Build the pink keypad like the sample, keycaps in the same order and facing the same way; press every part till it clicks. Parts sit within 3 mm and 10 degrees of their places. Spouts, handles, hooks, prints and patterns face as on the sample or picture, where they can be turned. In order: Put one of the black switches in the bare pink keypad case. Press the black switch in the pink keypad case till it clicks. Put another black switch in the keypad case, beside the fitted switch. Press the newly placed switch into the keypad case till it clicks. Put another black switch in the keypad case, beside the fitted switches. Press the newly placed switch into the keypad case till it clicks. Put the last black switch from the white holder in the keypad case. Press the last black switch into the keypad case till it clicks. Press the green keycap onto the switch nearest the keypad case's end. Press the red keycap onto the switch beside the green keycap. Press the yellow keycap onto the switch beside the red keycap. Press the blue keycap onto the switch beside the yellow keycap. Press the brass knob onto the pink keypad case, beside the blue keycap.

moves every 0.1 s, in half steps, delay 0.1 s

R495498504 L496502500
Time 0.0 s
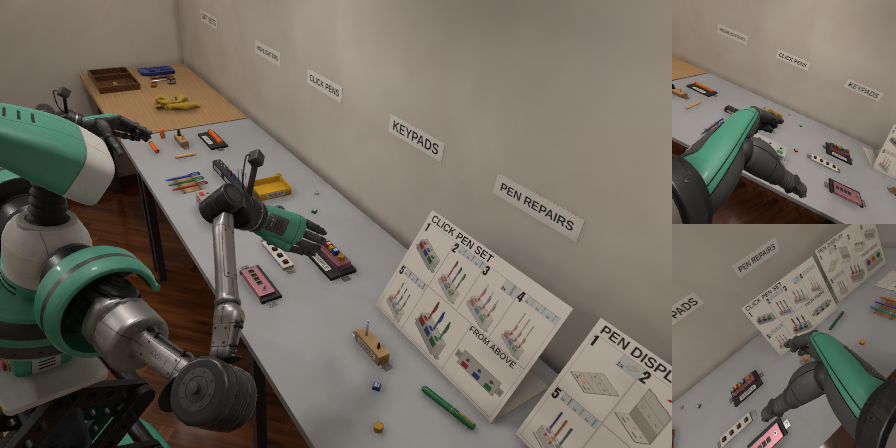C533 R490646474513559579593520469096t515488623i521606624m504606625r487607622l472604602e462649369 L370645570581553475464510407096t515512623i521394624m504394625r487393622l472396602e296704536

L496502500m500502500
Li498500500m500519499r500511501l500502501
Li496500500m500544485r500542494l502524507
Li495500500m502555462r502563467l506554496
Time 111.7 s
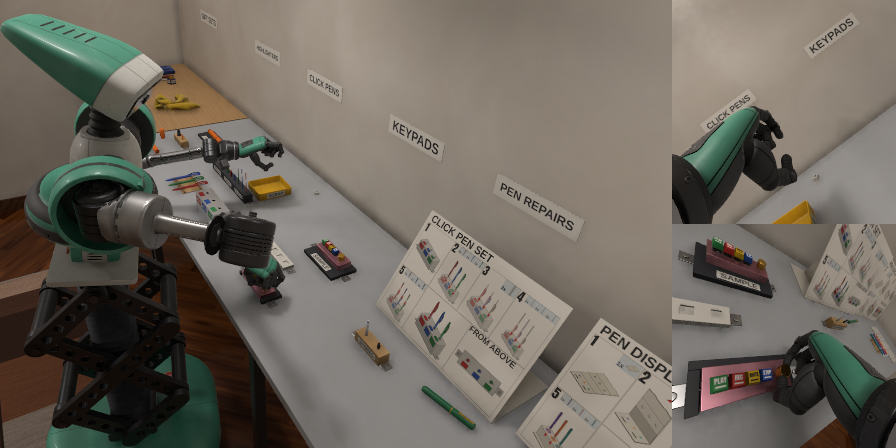C533 R466722511502600500600498491008t516530607i518562607m507545563r490543556l478542551e463634442 L464685632572565522437576482016t517475606i517432608m507456574r490460566l479461559e327684604

R497464499500492500500t500495499i499506500m500499503r500499502l500499501
R497458499500482500500t499490500i498511500m500500506r500497503l500499504
R497446499498472501500t498486504i497516504m500500506r500498506l500499503
R496434497500466500500t499488506i498513506m500500506r500499504l501498503
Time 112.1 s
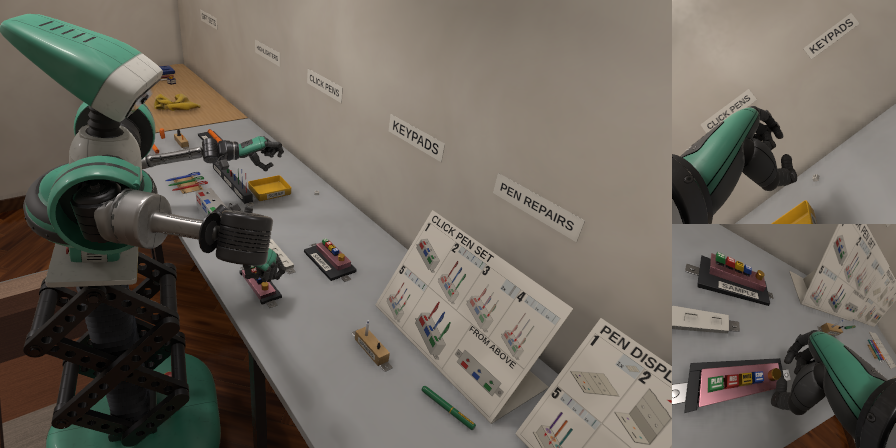C533 R466715511502600500600498496017t516524606i518568607m507544566r490541558l478541553e463630438 L463685632572565522437576482016t517475606i517432608m507456574r490460566l479461559e327684604

R496430497500464500500m500499505r500500503l501499504
R496438497500468500500t500497502m500499504r500500502l501499504
R496454500500474500500i500501500r500500502
R496472502500482500500r500500502l500500502
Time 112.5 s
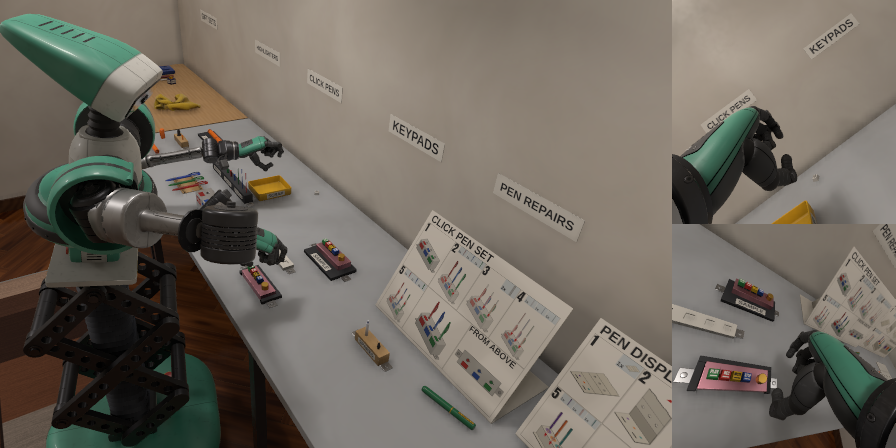C533 R466701510502600500598498520035t515512612i516581613m507543573r490540563l479539558e458621427 L463685632572565522437576482016t517475606i517432608m507456574r490460566l479461559e327684604

R498488501500490500500m500500501r500500502
Rr500500502
R497502499
hold
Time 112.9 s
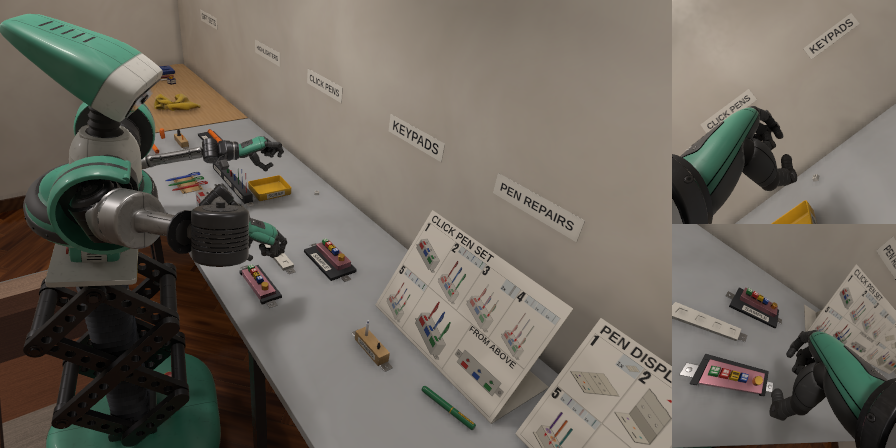C533 R466697511502600500596498529036t515512612i516582612m507543574r490540565l479539560e455619423 L463685632572565522437576482016t517475606i517432608m507456574r490460566l479461559e327684604

hold
hold
hold
hold
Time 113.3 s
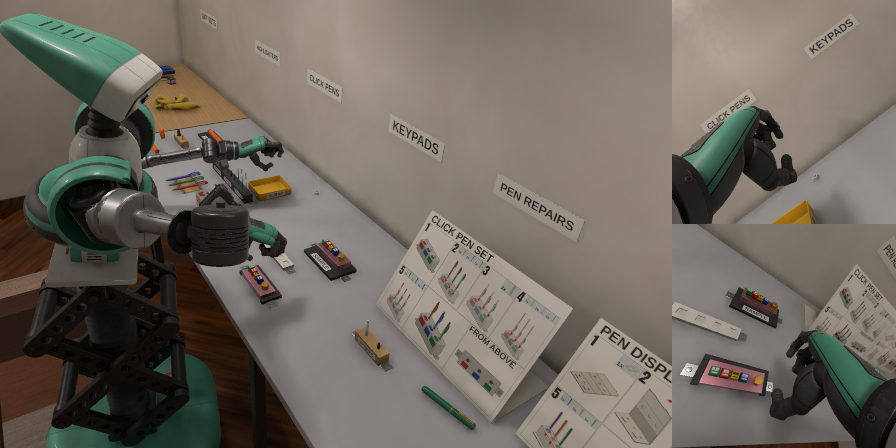C533 R466697511502600500596498529036t515512612i516582612m507543574r490540566l479539560e455619423 L463685632572565522437576482016t517475606i517432608m507456574r490460566l479461559e327684604

hold
hold
hold
hold
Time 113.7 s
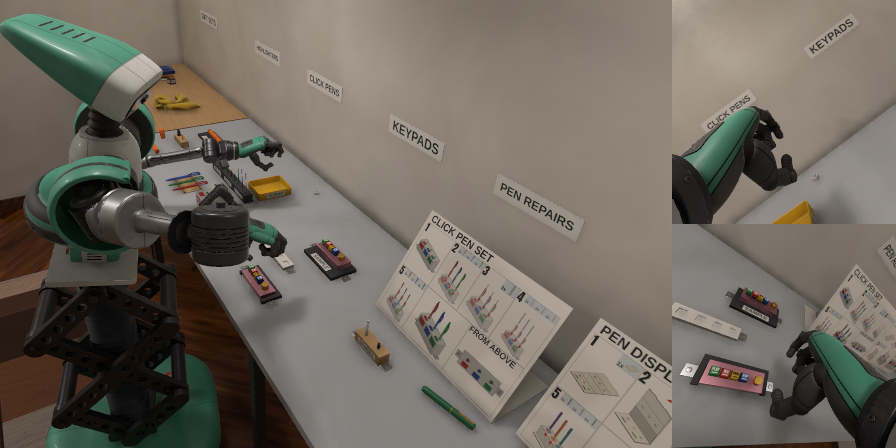C533 R466697511502600500596498529036t515512612i516582612m507543574r490540566l479539560e456619423 L463685632572565522437576482016t517475606i517432608m507456574r490460566l479461559e327684604

done
